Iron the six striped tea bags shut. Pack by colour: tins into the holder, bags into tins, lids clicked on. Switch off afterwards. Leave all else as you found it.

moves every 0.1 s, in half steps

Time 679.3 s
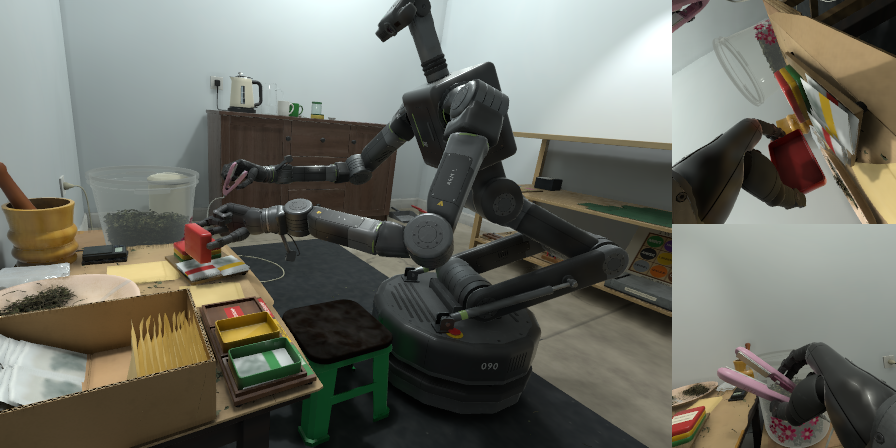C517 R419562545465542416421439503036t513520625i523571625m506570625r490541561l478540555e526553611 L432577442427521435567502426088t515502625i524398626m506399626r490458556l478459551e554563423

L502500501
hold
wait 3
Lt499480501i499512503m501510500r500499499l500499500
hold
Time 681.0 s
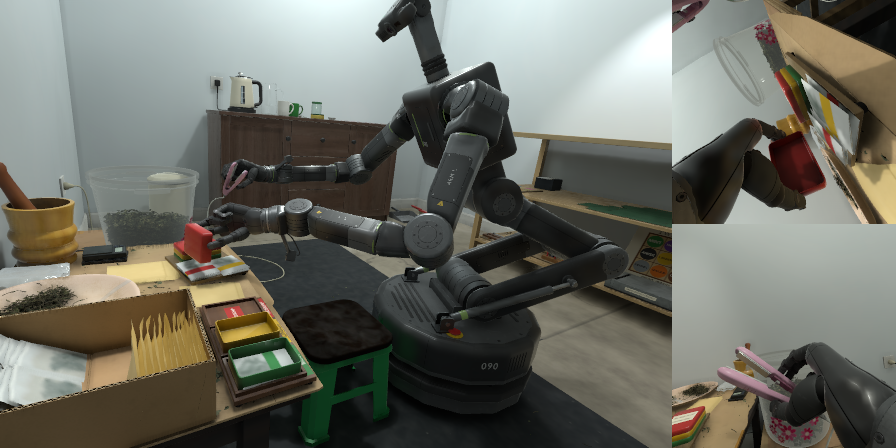C517 R419562545465542416421439503036t514520625i523571625m506570625r490541561l478540555e526553611 L432577442427521435567502426088t515503625i524400626m506400626r490457556l478458551e554563424

hold
hold
hold
Lt500479501i499511502
hold
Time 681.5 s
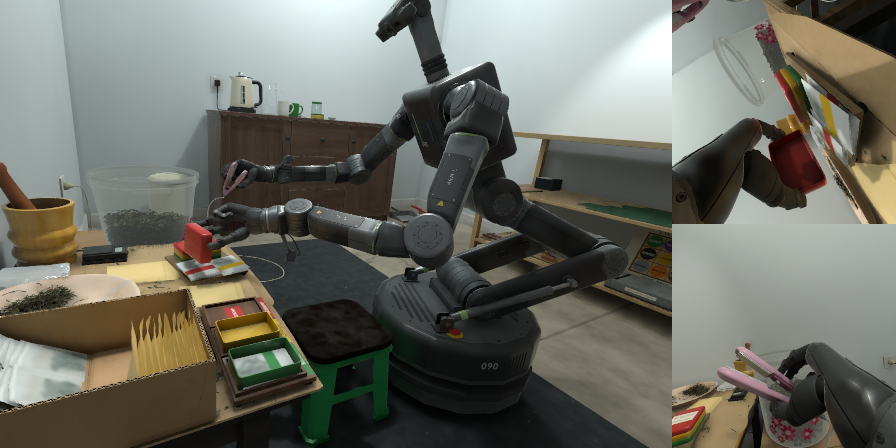C517 R419562545465542416421439503036t514520625i523571625m506570625r490541561l478540555e526553611 L432577442427521435567502426088t516502625i523399626m506399626r490457556l478458551e554563424

hold
hold
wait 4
Lt499479501i500511503m501509501
hold
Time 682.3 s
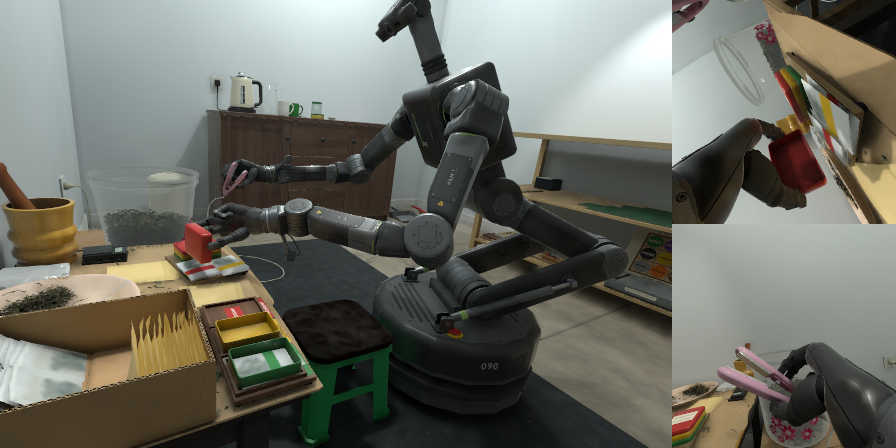C517 R419562545465542416421439503036t514520625i523571625m506570625r490541561l478540555e526553611 L432577442427521435567502426088t516502625i523399626m506399626r490457556l478458551e554563424

hold
hold
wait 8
Lt502479501m499510500
hold
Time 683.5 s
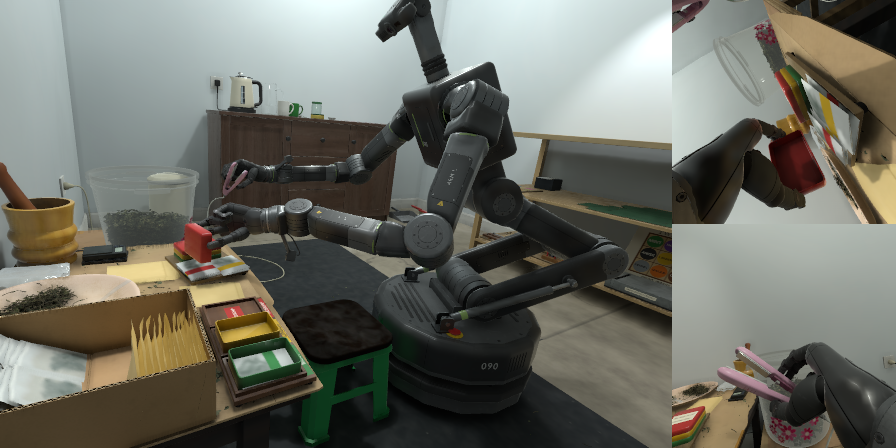C517 R419562545465542416421439503036t514520625i523571625m506570625r490541561l478540555e526553611 L432577442427521435567502426088t514502625i524399626m507399626r490457556l478458551e554563424

hold
hold
hold
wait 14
L507496495513492498500
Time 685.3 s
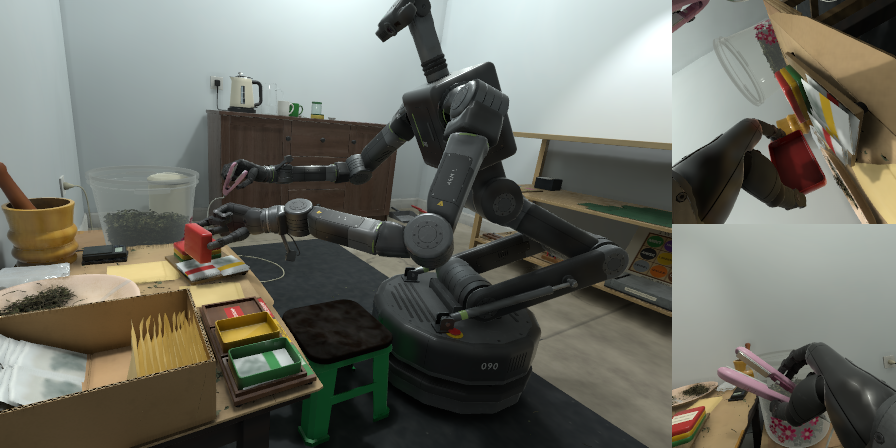C517 R419562545465542416421439503036t514520625i523571625m506570625r490541561l478540555e526553611 L432577442428521434567502426088t515502625i524399626m506399626r490457556l478458551e554563424

L516492488525484496500
L519490486532480495500
Rt502505499m500499500 L519490483532478495500
L519490483531478497500
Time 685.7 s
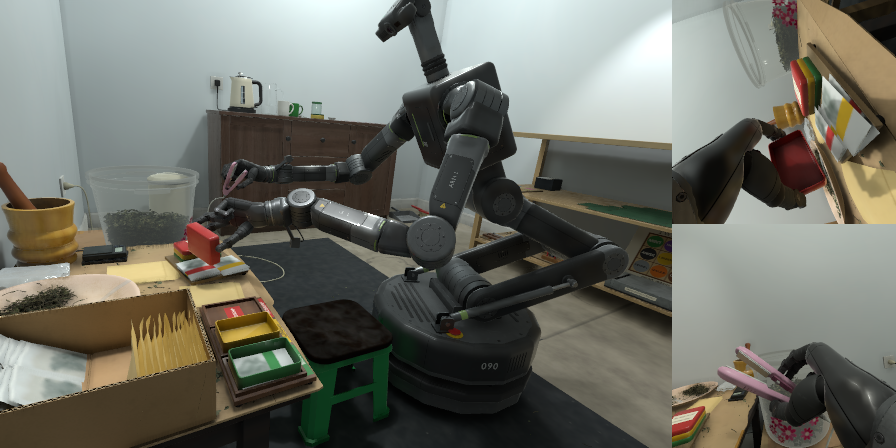C517 R419562545465542416421439503036t514520624i523571625m506570625r490541561l478540555e526553611 L436575439439539432578516439088t515502625i524399626m506399626r490457556l478458551e555564425

L518490485531478497500
L518490485532478495500
L517492482531478494500
L516494479531478494500
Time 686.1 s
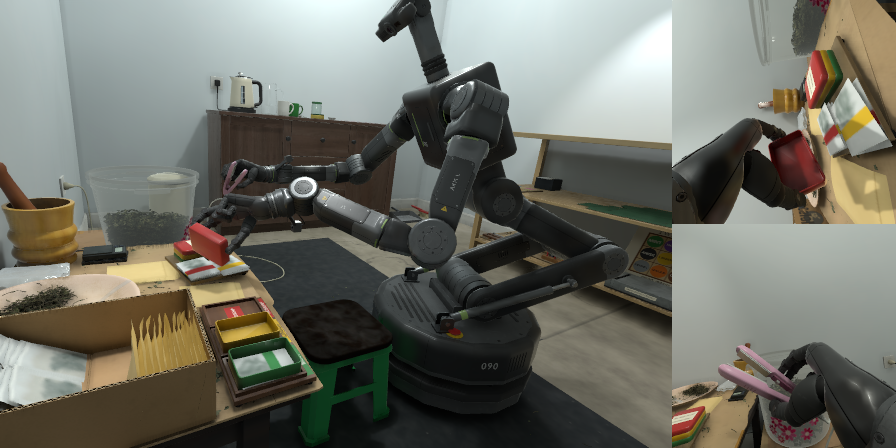C517 R419562545465542416421439503036t515520624i523572625m506570625r490541561l478540555e526553611 L440574435451557434587525458088t515502625i524399626m506399626r490457556l478458551e556566428

L515494481531478497500
Rt499505500 L517496477531478497500t500479501
L519500474532478495500
L519502469531480494500
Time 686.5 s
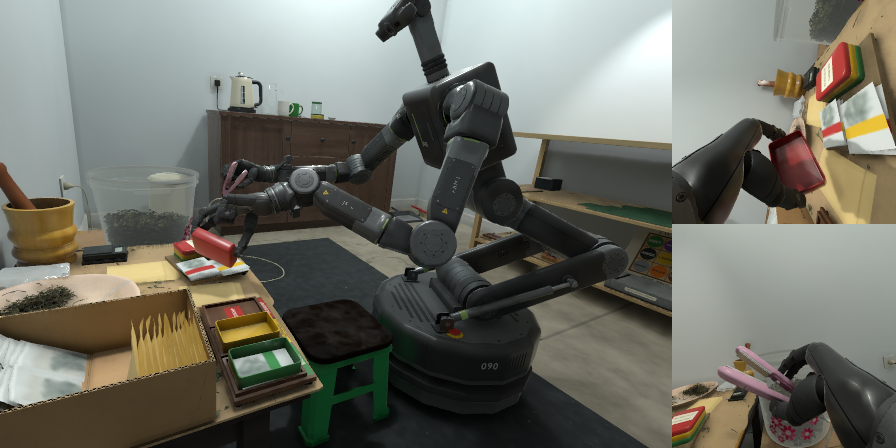C517 R419562545465542416421439503036t514520625i523572625m506570625r490541561l478540555e526553611 L444574431463574443593530479088t515502625i524399626m506399626r490457556l478458551e557567430

L520504468530480496500
L519506465531478497500
L519508465532478495500
L518508467531480494500
